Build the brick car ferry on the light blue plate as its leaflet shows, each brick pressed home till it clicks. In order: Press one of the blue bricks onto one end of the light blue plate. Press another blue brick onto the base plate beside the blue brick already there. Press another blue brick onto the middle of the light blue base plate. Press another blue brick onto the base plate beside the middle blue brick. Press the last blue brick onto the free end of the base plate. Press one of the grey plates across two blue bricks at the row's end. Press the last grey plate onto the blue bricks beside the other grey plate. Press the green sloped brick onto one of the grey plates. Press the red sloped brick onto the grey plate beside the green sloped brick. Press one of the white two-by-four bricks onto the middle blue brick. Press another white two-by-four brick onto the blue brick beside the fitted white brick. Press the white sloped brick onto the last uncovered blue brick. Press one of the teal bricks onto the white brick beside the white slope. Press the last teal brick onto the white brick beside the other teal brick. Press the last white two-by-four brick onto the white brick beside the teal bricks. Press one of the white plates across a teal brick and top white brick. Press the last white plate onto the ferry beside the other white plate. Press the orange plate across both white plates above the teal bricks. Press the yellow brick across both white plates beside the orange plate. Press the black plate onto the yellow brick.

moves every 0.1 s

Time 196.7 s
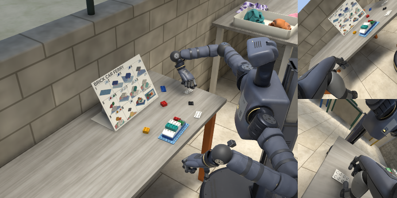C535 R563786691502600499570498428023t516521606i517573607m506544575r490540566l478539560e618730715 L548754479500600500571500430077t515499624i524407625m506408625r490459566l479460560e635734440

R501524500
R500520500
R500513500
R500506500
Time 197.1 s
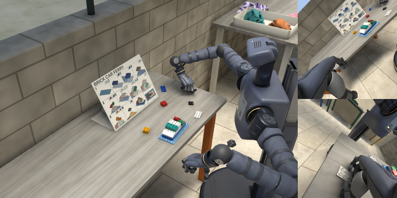C535 R563795691502600499570498428023t516521606i517573607m506544575r490540566l478539560e617732715 L548754479500600500571500430077t515499624i524407625m506408625r490459566l479460560e635734440

hold
hold
R500500499501500501500t501504500i500496500
Rt501505500i500495500
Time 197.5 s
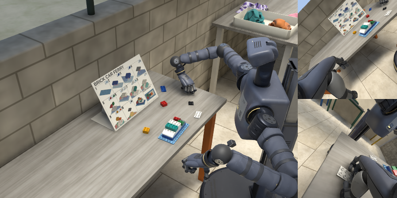C535 R563795691501600499570499428020t517523606i517571607m506544575r490540566l478539560e618732715 L548754479500600500571500430077t515499624i524407625m506408625r490459566l479460560e635734440

hold
Ri500495500
Ri500495500
Rt499497500i500499500
R500499500t500501499i501498499m500500498r500500498l501501499
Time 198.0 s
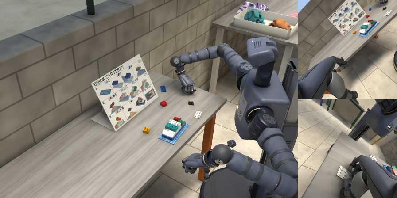C535 R563795691501600499570499428016t517524607i517567608m506544575r490540566l478539560e618732715 L548754479500600500571500430077t515499624i524407625m506408625r490459566l479460560e635734440

R500496500t500504498i501497498m500500497r500500497l501500497
R499488498t501506498i501494498m500500497l501500497
R498481491m500500497r500500497l501500497e497494500
R494479473500498499500m500500497r500500497l501500497e488494498
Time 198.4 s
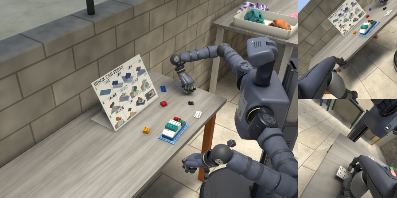C535 R563790689501600499570499428016t518525606i517567608m506544571r490540563l479539557e618730715 L548754479500600500571500430077t515499624i524407625m506408625r490459566l479460560e635733440

R489480454500497499500m500500497e479497495
R485484443500497500500t499505498m500500497r500500497l500500498e472497493
R484487440499497500500m500500497l500500498e466497489
R485489439499496500500e461498485
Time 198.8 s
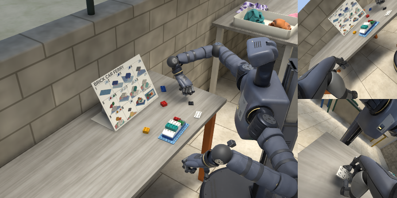C535 R556783666501600500573499432015t517525607i517567608m506544567r490540560l479539554e605729712 L548755479500600500571500430077t515499624i524407625m506408625r490459566l479460560e635734440

R485489438499495500500m500500497r500501497l500501498e458498481
R484489438500495500500e456498477
R484489439500495500500e456497472
R485490439499495501500i501493497m500501498r500501499l500501499e457495468
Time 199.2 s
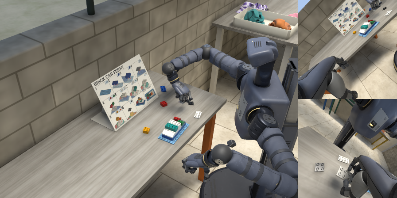C535 R549778639502600500578499438015t517525607i517567608m506544565r490541557l479540552e586728701 L548755479500600500571500430077t515499624i524407625m506408625r490459566l479460560e635734440

R485489439499495501500e458496464
R485489439499496500500e459495459 Le499502500
R485490439499496500500r500501499l500501499e461494453
R484490439500496501500e465494450 Le499502500
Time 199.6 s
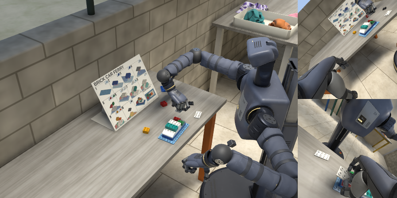C535 R542773611502600500583498444016t517525607i517567608m506545563r490541557l478541551e567725683 L548755479500600500571500430077t515499624i524407625m506408625r490459566l479460560e634735440

R485491441500497501500e469496448
R488498449499497501500e476499453
R490505460e484503463
R493511477
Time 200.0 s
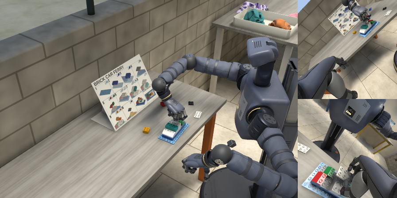C535 R536772588501600500585499447016t517525607i517567608m506545563r490542556l478542551e556725663 L548755479500600500571500430077t515499624i524407625m506408625r490459566l479460560e635734440

R498514491
R500509499
R500503501500499500500
hold
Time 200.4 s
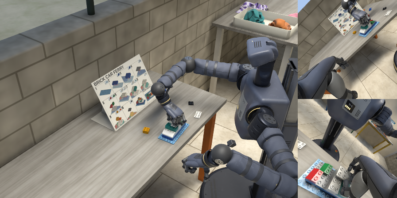C535 R536776586501600500585499448016t517525607i517567608m506545563r490542556l478542551e555727660 L548754479500600500571500430077t515499624i524407625m506408625r490459566l479460560e635734440

hold
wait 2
R500499501
hold
R501500501
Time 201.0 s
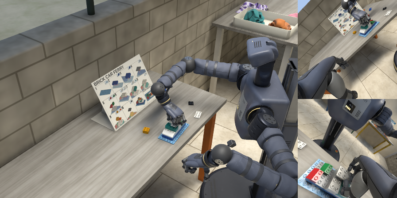C535 R536776586501600500585499448016t517525607i517567608m506545563r490542556l478542551e555727660 L548754479500600500571500430077t515499624i524407625m506408625r490459566l479460560e635734440

hold
hold
hold
R499502499501501500500
R499504499502501499500
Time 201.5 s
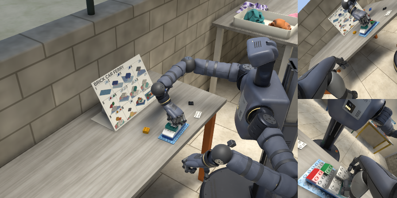C535 R536776586501600500585499447016t517525607i517567608m506545563r490542556l478542551e555727660 L548754479500600500571500430077t515499624i524407625m506408625r490459566l479460560e635734440

R499504500
R500503500501500500500
R500504500
R500504500
